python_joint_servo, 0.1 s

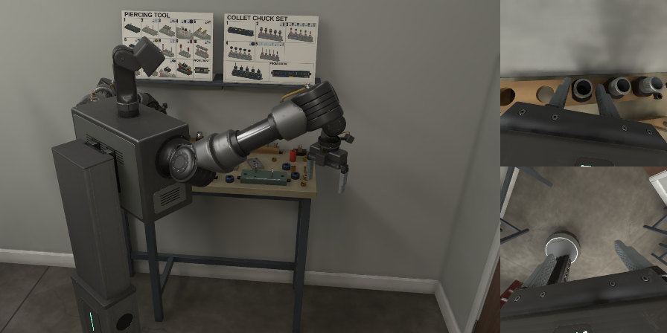R joints -33 131 31 111 -69 28 138, 453 -443 317, 0 0 -100, 0 -100 0, 110. L joints 84 56 -116 61 -25 -11 -58, 687 637 87, 62 26 -74, 39 -92 0, 47. Torso joints 864. Base. Camera -646 -1126 1032, 65 60 -46, 68 -73 1
right.servo_j([-0.570, 2.281, 0.546, 1.936, -1.204, 0.485, 2.416])
right.gripper.move(0.110)
left.servo_j([1.461, 0.969, -2.025, 1.058, -0.439, -0.199, -1.013])
left.gripper.move(0.047)
torso.move(0.864)
base.move(0.000, 0.000, 0.000)

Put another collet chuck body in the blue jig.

left.servo_j([1.462, 0.970, -2.025, 1.057, -0.440, -0.196, -1.015])
left.gripper.move(0.007)
